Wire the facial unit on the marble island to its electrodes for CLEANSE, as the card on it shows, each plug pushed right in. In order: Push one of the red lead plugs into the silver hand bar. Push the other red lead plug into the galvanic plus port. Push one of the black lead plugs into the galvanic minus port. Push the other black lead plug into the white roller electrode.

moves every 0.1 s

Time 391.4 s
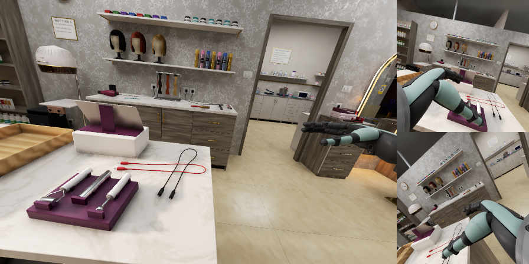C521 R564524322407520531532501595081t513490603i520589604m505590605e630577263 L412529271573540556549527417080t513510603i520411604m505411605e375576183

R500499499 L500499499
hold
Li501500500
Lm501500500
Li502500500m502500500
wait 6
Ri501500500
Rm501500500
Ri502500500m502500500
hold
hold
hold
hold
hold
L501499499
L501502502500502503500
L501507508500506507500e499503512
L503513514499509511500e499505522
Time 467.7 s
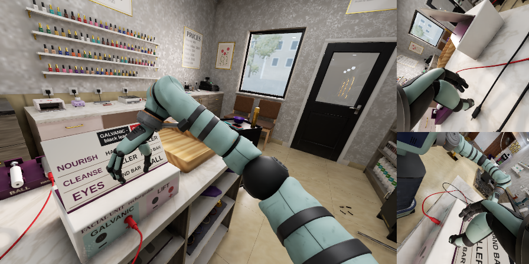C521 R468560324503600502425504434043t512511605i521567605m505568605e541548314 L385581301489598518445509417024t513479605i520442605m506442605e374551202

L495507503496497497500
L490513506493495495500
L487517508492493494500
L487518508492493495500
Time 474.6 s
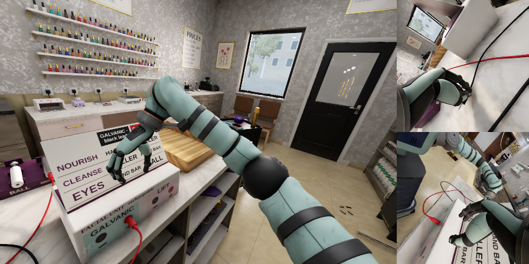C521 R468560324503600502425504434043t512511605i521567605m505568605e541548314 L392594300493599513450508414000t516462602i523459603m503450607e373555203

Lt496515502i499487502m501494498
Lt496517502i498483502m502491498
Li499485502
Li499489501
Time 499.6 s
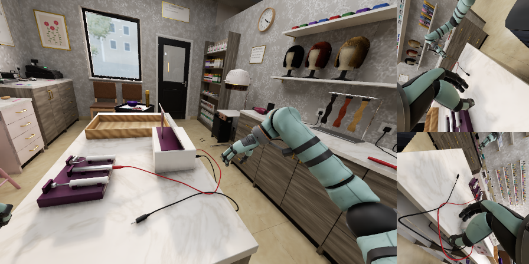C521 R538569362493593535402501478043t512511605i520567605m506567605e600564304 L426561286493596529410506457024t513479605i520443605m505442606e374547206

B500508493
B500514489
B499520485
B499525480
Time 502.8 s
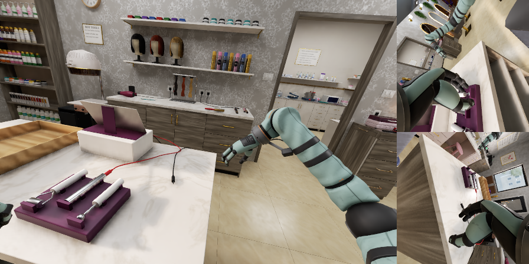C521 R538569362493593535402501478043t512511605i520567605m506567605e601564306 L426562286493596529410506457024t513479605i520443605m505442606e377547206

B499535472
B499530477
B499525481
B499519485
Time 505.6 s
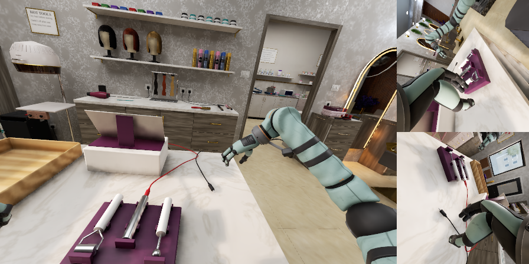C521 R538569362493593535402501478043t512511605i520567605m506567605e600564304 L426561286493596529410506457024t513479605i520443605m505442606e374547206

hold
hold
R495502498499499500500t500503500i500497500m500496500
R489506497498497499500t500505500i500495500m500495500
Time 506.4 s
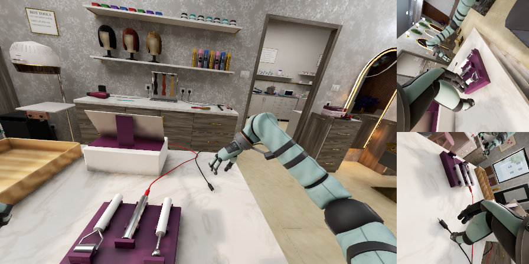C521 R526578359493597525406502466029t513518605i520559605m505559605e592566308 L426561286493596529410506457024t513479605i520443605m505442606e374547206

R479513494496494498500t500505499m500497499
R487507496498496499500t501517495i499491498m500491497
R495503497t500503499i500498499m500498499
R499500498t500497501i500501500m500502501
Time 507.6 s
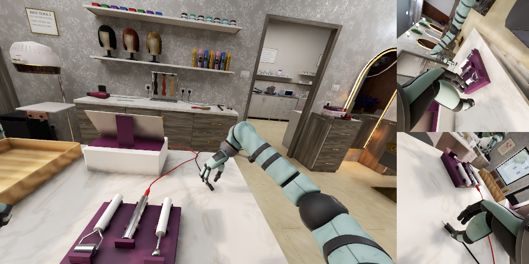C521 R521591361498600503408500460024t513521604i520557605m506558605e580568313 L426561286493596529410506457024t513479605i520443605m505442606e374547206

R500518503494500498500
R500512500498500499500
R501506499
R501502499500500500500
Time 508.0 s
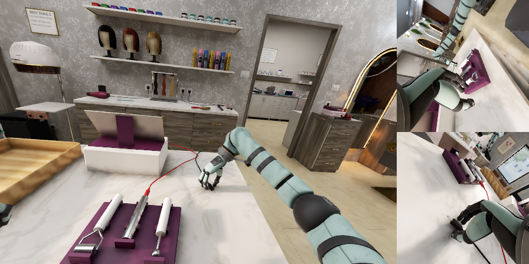C521 R521596362500600500408500460024t513521604i520557605m506558605e577570313 L426561286493596529410506457024t513479605i520443605m505442606e374547206

hold
hold
Rt500503500i500498500m500497500
Rt500506500i500496500m500495500
Rm500495500
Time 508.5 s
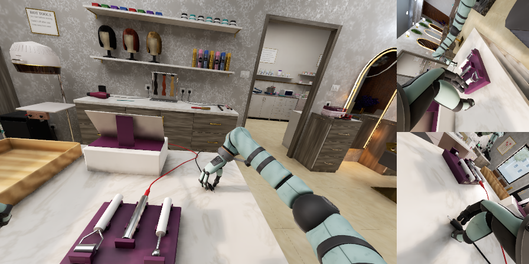C521 R521596362500600500408500460021t513522605i520556605m506555605e577570313 L426561286493596529410506457024t513479605i520443605m505442606e374547207

Rt500506500i500496500m500495500
Rt500506500i500496500m500495500
Rt500506500i500496500m500495500
Rt500507499i500496500m500494500
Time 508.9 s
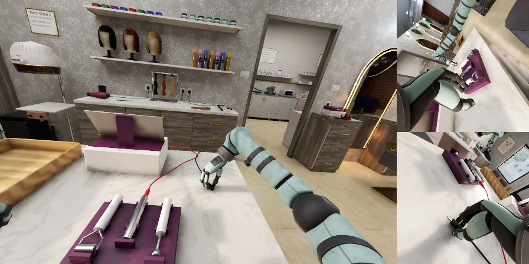C521 R521596362500600500408500460012t513525605i520551605m506549606e576570313 L426561286493596529410506457024t513479605i520443605m505442606e374547207

Rt500504499i500495500m500496500
Rt500503499i500495500m500500499
Rt501510497i499498499m499496498
Rt502518494i499496497m499493496
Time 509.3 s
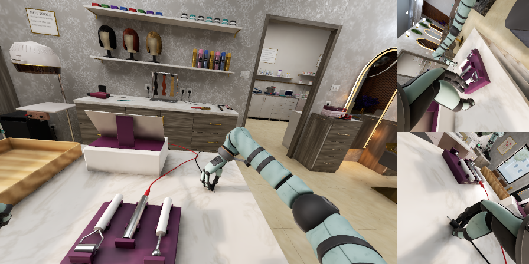C521 R521596362500600500408500460010t513526605i520548606m506548606e577570314 L426561286493596529410506457024t513479605i520443605m505442606e374547207

Rt502524491i498493496m499490495
Rt502522492
Ri498492497
hold
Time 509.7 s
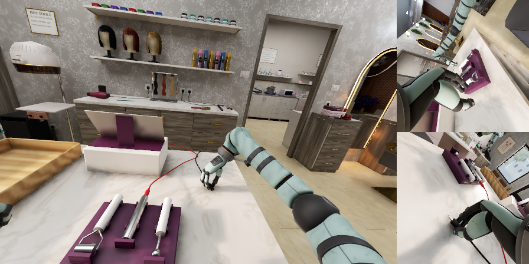C521 R521596362500600500408500460008t513528605i520549605m505548605e576570313 L426561286493596529410506457024t513479605i520443605m505442606e374547207

hold
Rt502517494
hold
hold
hold
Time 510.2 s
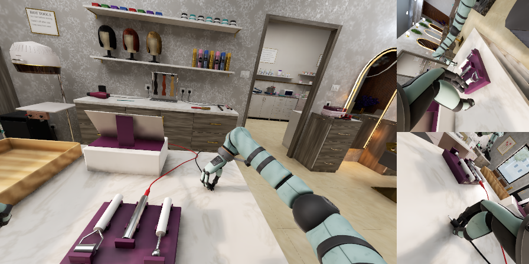C521 R521596362500600500408500460008t513528605i519549605m505547605e577570313 L426561286493596529410506457024t513479605i520443605m505442606e374547206

hold
Rt501515495
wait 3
R500500499
Re502491501
Re505483501
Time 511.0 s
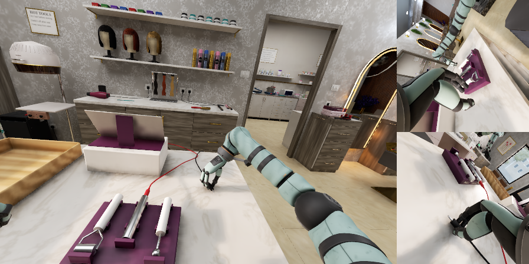C521 R520596362500600500408500460008t513527605i519548605m505547605e577568313 L426561286493596529410506457024t513479605i520443605m505442606e374547206

Re504483500
Re503484500
hold
Re499495500
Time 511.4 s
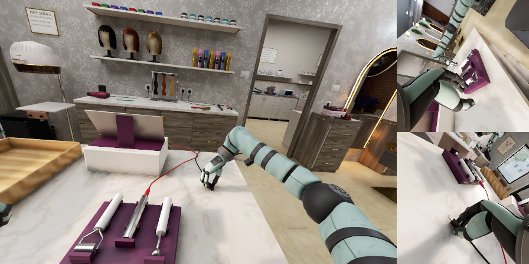C521 R520596362500600500408500460008t513527605i519548605m505547605e580562313 L426561286493596529410506457024t513479605i520443605m505442606e374547207

hold
hold
R501499499 Li500499500
R501496499 L502500501499500500500t500506500i500494500m500494500
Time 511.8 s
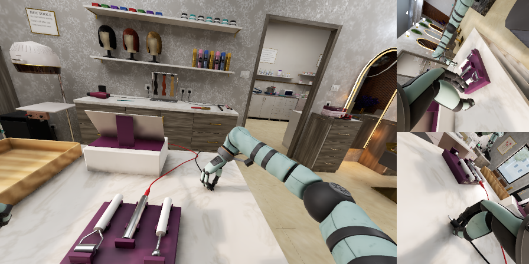C521 R520596362500600500408500460008t513527605i519548605m505547605e580561313 L426561286493596528410506457025t513479605i520442605m505442606e374547207

R500492499 L504501504498501500500t500507500i500492500m500493500
R497485498502501501500 L507502507497501499500i500494500
R492481496504501502500 L509504509496501499500
R484479494506502504500 L511506512496502499500
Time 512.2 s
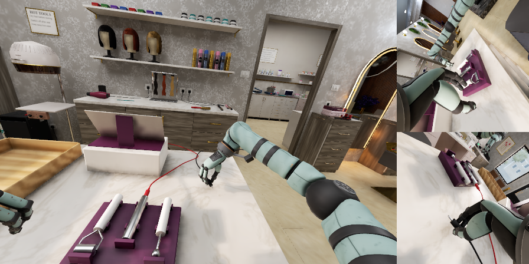C521 R518590361498600504408500461008t513527605i519548605m505547605e581558313 L429564289494597523409505459038t513486605i520435605m505435606e375548213

R477480492509504506500 L513507514495503498500t500501500
R471482491511505508500 L513507515495503499500
R466484490513505508500 L513507515497504499500
R463486490512505508500 L513507515498505500500
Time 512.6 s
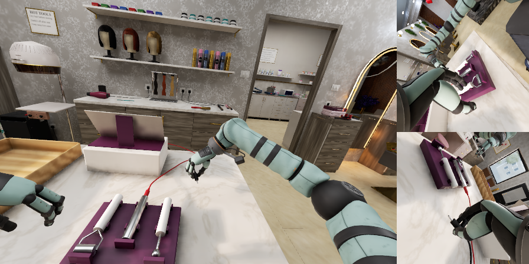C521 R503583358488597522405496468008t513527605i519548605m505547605e583558312 L435567296498599517407504464038t513486605i520435605m505435606e378551224

R461488490509505508500 L513507514499505500500
R460490491506506507500 L514507514500506500500
R460491492503506507500 L513507515501507501500
R460492492501505506500e477499506 L512507514501506501500
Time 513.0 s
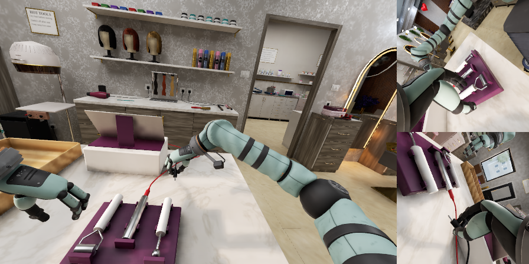C521 R486579355481594530404488476008t513527605i519548605m505547605e578559314 L441571303498599516404503473038t513486605i520435605m505435606e382554234

R459493492499505505500 L513507513500506500500
R460495492497505503500 L512506513499506500500
R463498492495505502500 L511505512497505500500
R466500491493505499500 L510505511496505500500
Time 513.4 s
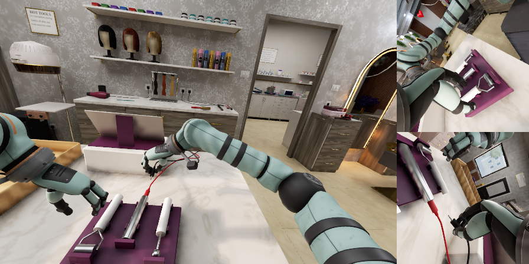C521 R468578352480595526403484484008t513527605i519548605m505547605e565557316 L446574309500599513402502481038t513486605i520435605m505435606e387556243

R469503489491504496500 L510504511495505500500
R472506488489503493500 L509504511495505500500
R475507488488503491500 L509504510495504500500
R478507488489503491500 L509504509495503500500
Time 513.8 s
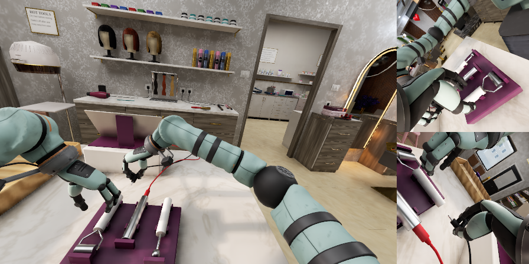C521 R456581346492599509401493491008t513527605i519548605m505547605e549554316 L450577314500600504401501488038t513486605i520435605m505435606e394556250

R482506490490503493500 L508503507496503501500
R488504493493502495500 L505502505497503501500
R493502495496501497500 L504500503
R497500497
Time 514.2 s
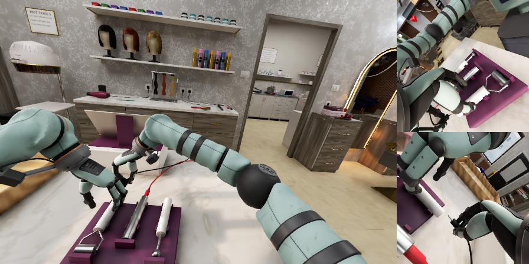C521 R451584344500600499400500494008t513527605i519548605m505547605e538553314 L452578317500600500400500492038t513486605i520435605m505435606e399556255

L501498499500500500500
R501498498500500500500
hold
R501499499 L500500499
R501502499501499500500 L500504500
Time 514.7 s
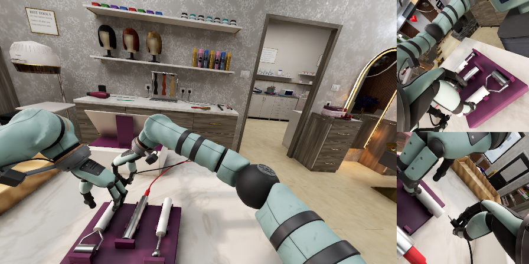C521 R451584344500600499400500494008t513527605i519548605m505547605e538553313 L452579317500600500400500492038t513486605i520435605m505435606e399556255

R500504498502497500500 L501508500
R500506497502496500500 L501512501500499500500
R501506496502497500500 L500514501
R501503495501498500500 L500514500
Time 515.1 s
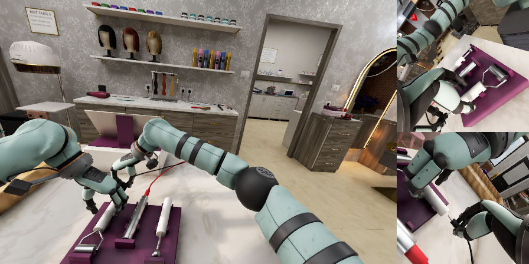C521 R451587343500600502401500489008t513527605i519548605m505547605e538555314 L452585317500600500400500491038t513486605i520435605m505435606e399559255

R501500495 L501513499
L501511498
R501498498 L501509498
L501506499
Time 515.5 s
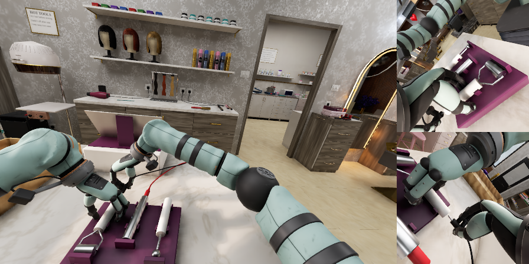C521 R451587342500600502401500489008t513527605i519548605m505547605e538555314 L452589318500600500400500491039t512487604i520435605m505436605e398563255

L500508499m501499500
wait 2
Lt501499500
Li500499501
Lm501498501
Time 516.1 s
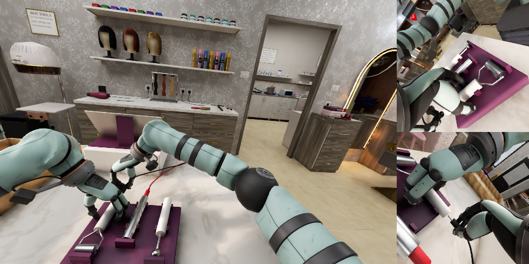C521 R451587343500600502401500489008t513527605i519548605m505547605e538556314 L452589318500600500400500491039t512487604i520436605m505436605e398563255

R500498501
Li501498501m500498501
R500499500 Lt502498501
hold
hold
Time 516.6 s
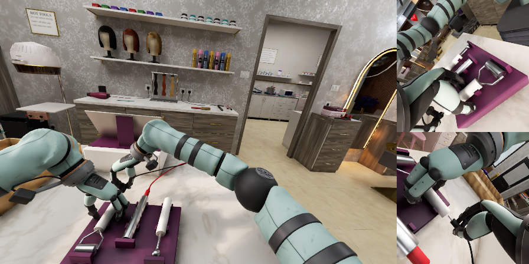C521 R451587343500600502401500489008t513527605i519548605m505547605e538556314 L452589318500600500400500491039t512486605i520435606m506435605e398563255

hold
hold
R501499498 Lt502499500i500498500
R501499497
R500499496
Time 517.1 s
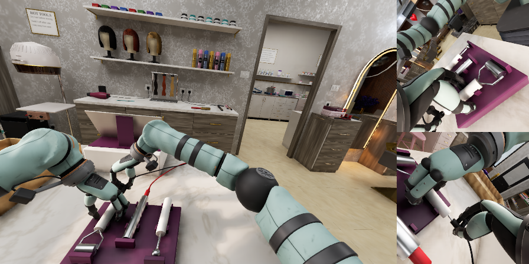C521 R451587342500600502401500489008t513527605i519548605m505547605e538556314 L452589318500600500400500491039t512487605i520435606m506435605e398563255

R500499496
R501499496 Li501497500
R500498495 Lm499498501
hold
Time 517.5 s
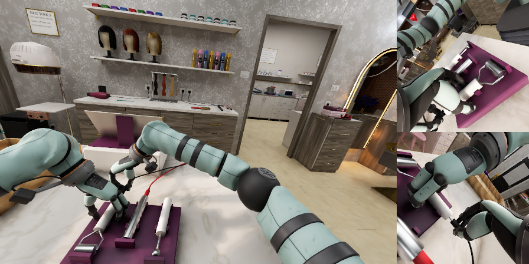C521 R451587341500600502401500489008t513527605i519548605m505547605e539556315 L452589318500600500400500491039t512487605i520435605m506435605e398563255

hold
R500499498
hold
Lt503499500
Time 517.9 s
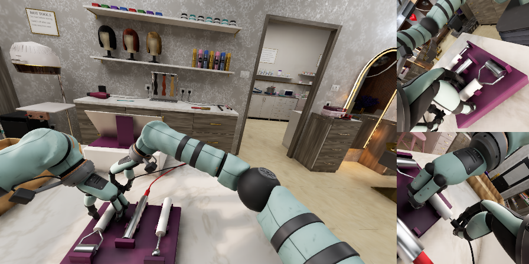C521 R451587340500600502401500489008t512527605i519548605m505547605e539556315 L452589318500600500400500491039t512487605i520435605m506435605e398563255

R500499497500501500500
R501499496500502500500
R501499495 Lm499497501
R500499495
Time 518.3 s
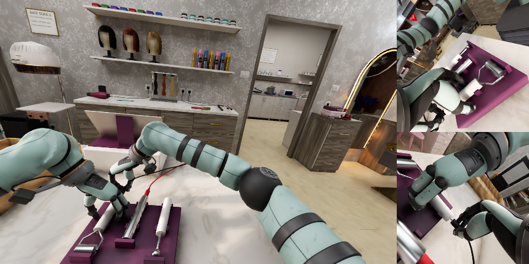C521 R451587339500600503400500491008t512527605i519548605m505547605e540555315 L452589318500600500400500491039t512487604i520435605m505435605e398563255

R500499495 Lt503498500
R500499495
R500499494
R500498494
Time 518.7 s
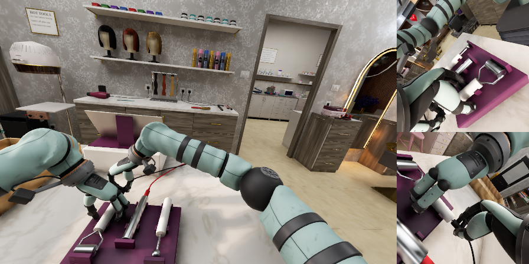C521 R451587338500600503400500491008t511527605i519548605m505547605e541555315 L452589318500600500400500491039t513487604i521435605m505434605e398563255

Li500498500
R500499495 Lm500499501
Li499498500
R500499496
Rt505515495
R500499497t502507498i500497499m500496498
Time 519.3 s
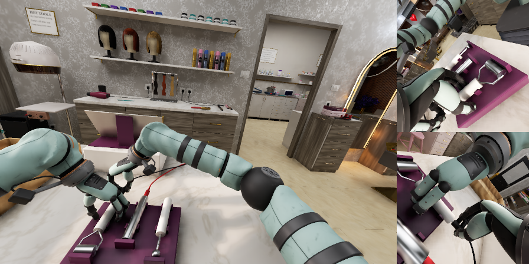C521 R451587338500600503400500491008t510527605i519548605m505547605e541555315 L452589318500600500400500491040t513487604i520434605m505434605e398563255

R500499498t499500500i500501500m500501500 Lt502498501
R500499499500501500500t500499500 Li499498501
R500499501t500499500i500502500m500502500 Li500499501
R500500503499503500500t501498500i500502500m500502500
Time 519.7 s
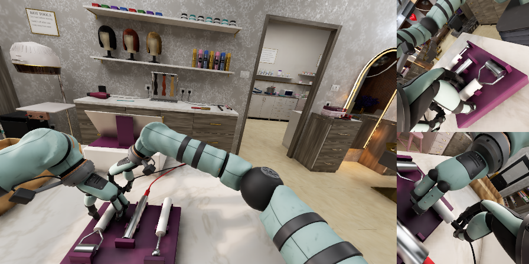C521 R451587339500600503400500492012t509524605i519550605m505549605e541555315 L452589318500600500400500491039t513486605i520434606m505434605e398563255

R500502503498505500500t501497500i500503500m500503500e499498500 Lm501499501
R500502501498505500500m500503500
Rm500504500 Lt502498500
R501499500t501500499i500501500
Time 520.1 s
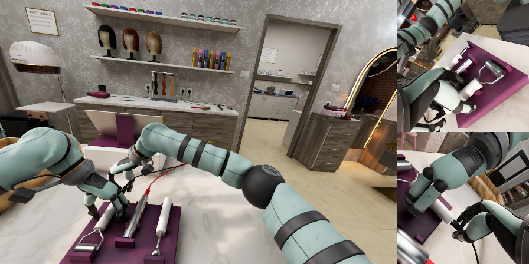C521 R451588339500600500400500498018t510522605i519553605m505553605e541554315 L452588318500600500400500491039t513487605i520435606m505435605e398562255

Rt502501499i501502500 Li500499500m501499501
Rt502502500m500501500
hold
Lt502498499
R500500500i500500501
hold
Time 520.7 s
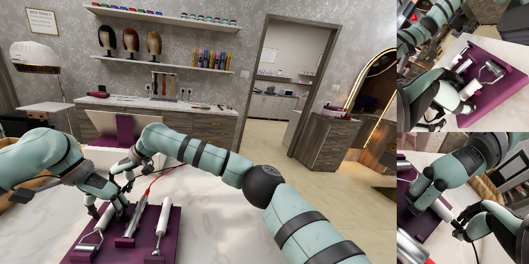C521 R451588339500600500400500498018t512524605i520555605m505554605e541554315 L452588318500600500400501491040t513487604i520435605m505435605e398563255

L500508499m501499501
hold
hold
Rt501505500i500495500m500497500 Li500499500
Rt501506500i500494500m500495500 Li500499500
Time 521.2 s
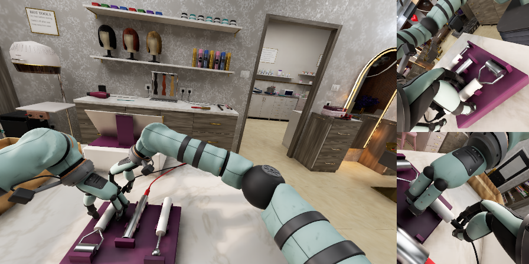C521 R451588339500600500400500498014t512525605i520552606m505553605e541554315 L452589318501600501400501491040t513487604i520435605m505435605e398563255

Rt500506499i500493499 Li500499500
Rt500501499i500493499m500495500 Lt501497501i500499500
Ri500498499m500495500 Li499500500
Rm500495500 Li499500500
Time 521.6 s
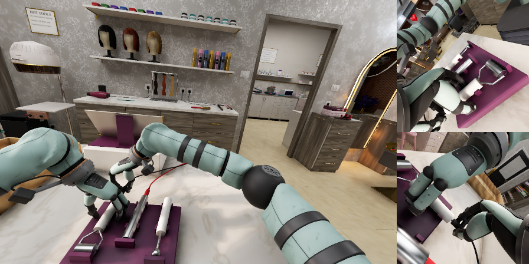C521 R451588339500600500400500498010t512525605i520548605m505547606e541554315 L452588318500600501400500491040t513487605i520435605m505435605e398563255

Ri499498500m500500499 Lt501497500i500501500
Rt502518494i498491497m500494496 Li501500500
Rt504532485i496483493m499487492
Rt506539477i495479489m499482489 Lt501496500
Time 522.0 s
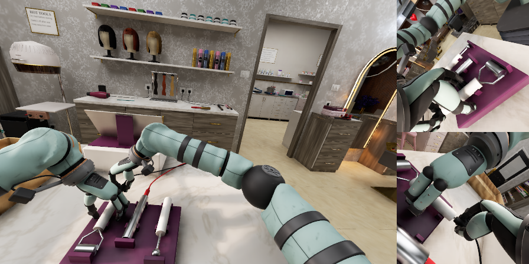C521 R451588339500600500400500498000t513538601i518543604m504541602e541554315 L452588318500600501400500491040t513487605i520435605m506435605e398563255

Rt505532481
Rm500491494
Ri496483491m500494497
Rt505522485 Lt500496500
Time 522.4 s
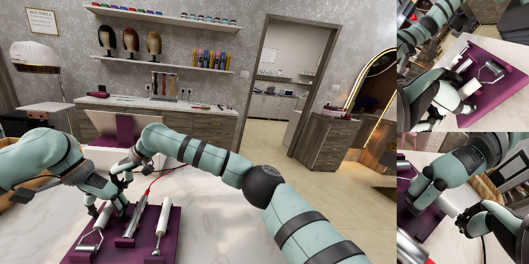C521 R451588339500600500400500498000t513543599i519542604m504534598e541554315 L452588318500600501400500491039t513487605i520435605m506435605e398562255

hold
Rt507522485i496482491 Li500501500
hold
Rt508522485
hold
Rt509522485m500496498 Lt500495500
Ri495481490
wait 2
